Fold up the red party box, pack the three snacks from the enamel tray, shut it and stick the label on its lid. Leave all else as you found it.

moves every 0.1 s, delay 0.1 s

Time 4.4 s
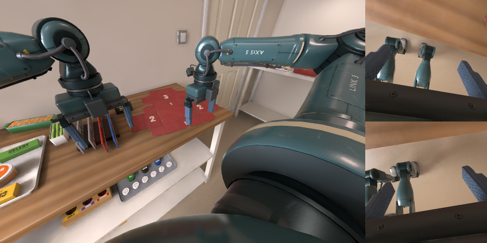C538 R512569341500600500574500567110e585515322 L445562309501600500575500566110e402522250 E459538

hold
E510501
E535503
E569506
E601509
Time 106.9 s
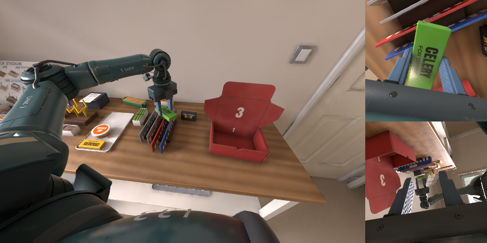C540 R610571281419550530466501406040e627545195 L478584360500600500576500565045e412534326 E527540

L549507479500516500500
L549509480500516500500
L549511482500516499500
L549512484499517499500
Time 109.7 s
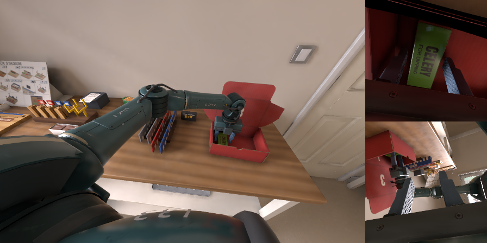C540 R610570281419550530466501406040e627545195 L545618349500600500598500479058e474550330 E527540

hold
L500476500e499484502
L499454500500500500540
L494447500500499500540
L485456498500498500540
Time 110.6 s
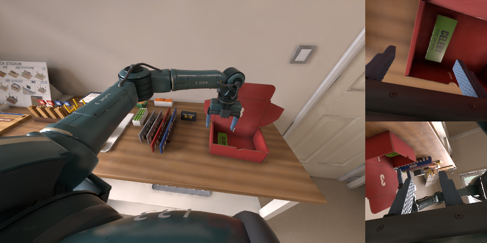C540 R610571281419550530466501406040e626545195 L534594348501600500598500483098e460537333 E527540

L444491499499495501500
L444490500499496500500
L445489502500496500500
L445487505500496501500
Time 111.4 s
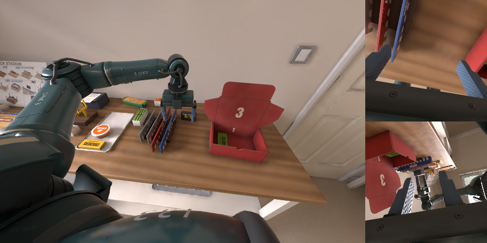C540 R610571281419550530466501406040e627545195 L489585350500600500600500494106e417534328 E527540

L444498507500497501500
L444499507500497501500
L444500507
L444500507500498500500
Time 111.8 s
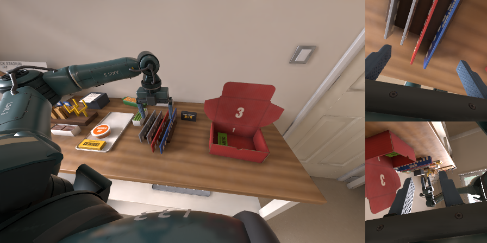C540 R610571281419550530466501406040e627545195 L465584352500600500600500498106e399536318 E527540

L444500507500497500500
L444500507500497501500
L444500507499497501500
L445500507499497500500
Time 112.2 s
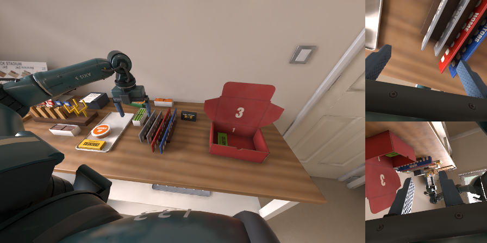C540 R610571281419550530466501406040e627545195 L442584355500600500600500502106e386539305 E527540

L444499507500497500500
L444499507500497501500
L445500507500497501500
L446501507500497500500
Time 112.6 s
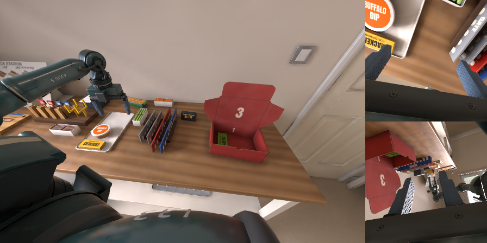C540 R610571281419550530466501406040e627545195 L418583358500600500600500506106e380541295 E527540

L447502507500497500500
L451506506500497500500e496504491
Re499503500 L463518505500497501500e497506493
L475532504500498501500
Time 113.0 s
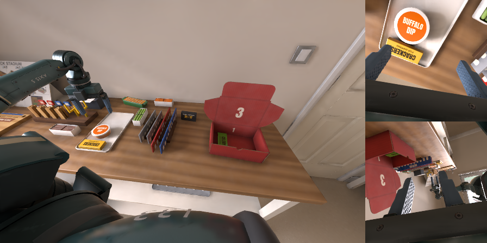C540 R610570281419550530466501406040e627545195 L396584361501600499599499510106e377542289 E527540

L488544503501498500500
L496549501501498500500
L500533500
hold
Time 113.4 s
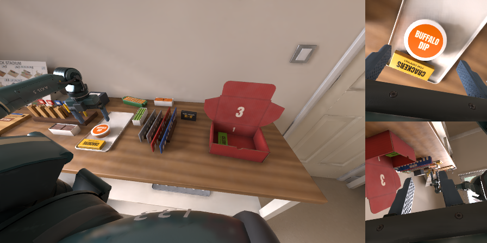C540 R610570281419550530466501406040e627545195 L389600362500600500599500513106e376542288 E527540

hold
hold
L499513502
L498525504
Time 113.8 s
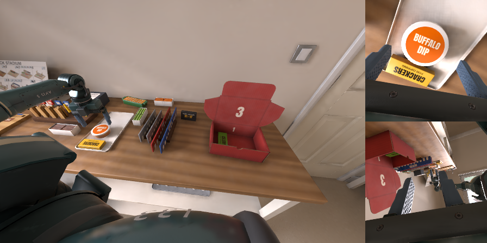C540 R610570281419550530466501406040e627545195 L389603362500600500599500514106e376542288 E527540

L498530503499500500500
L499526501
L500519500
L500511500
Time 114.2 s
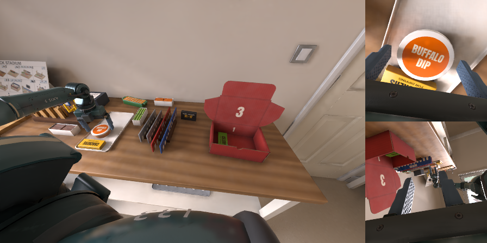C540 R610570281419550530466501406040e627545195 L388614363500600499599500514106e377543291 E527540

L500505501
hold
L500500500
L500500499500500500497
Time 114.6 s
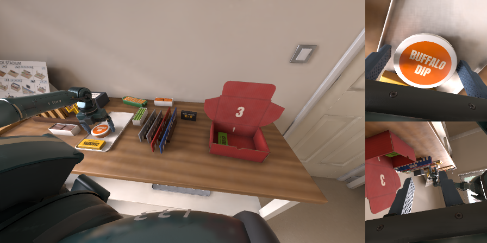C540 R610570281419550530466501406040e627545195 L388617363500600500599500514106e378543291 E527540

hold
L500500500500500500497
hold
L500500500500500500497
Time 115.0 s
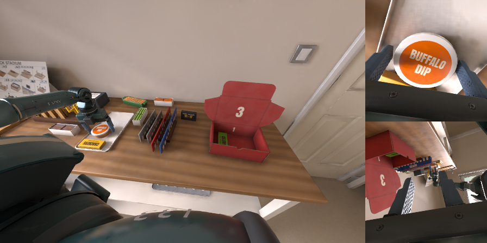C540 R610570281419550530466501406040e627545195 L388617363500600500599500514101e378543291 E527540

hold
L500500500500500500497
hold
L500500500500500500497
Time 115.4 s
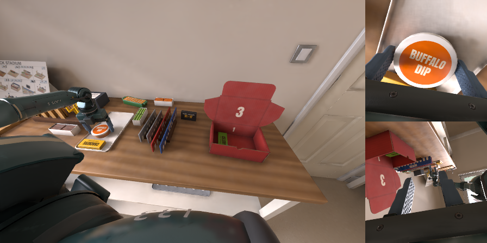C540 R610570281419550530466501406040e627545195 L388617363500600500599500514095e378543291 E527540

hold
L500500500500500500497
hold
L500500500500500500497
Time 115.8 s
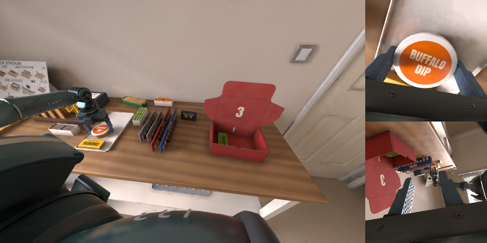C540 R610570281419550530466501406040e627545195 L388617363500600500599500514089e378543291 E527540

hold
L500500500500500500497
hold
L500496500
L500478500
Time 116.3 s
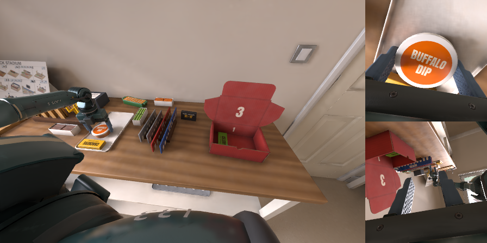C540 R610570281419550530466501406040e627545195 L388617363500600500599500514086e378543291 E527540

L500461500
L500468500
L500487500
hold
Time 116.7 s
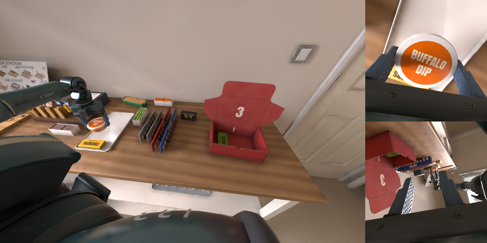C540 R610570281419550530466501406040e626545195 L388606363500600500599500514086e377542289 E527540

hold
L500477500
L501456499
L505450499
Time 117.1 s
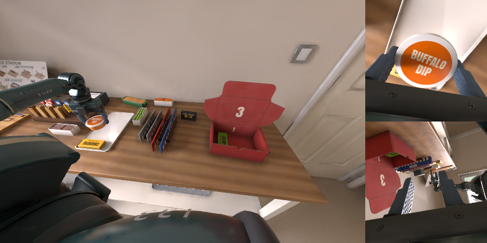C540 R610570281419550530466501406040e627545195 L388600363500600500599500514086e377542289 E527540

L511457498
L522469497500501501500
L534480496500502501500
L544491494500503500500
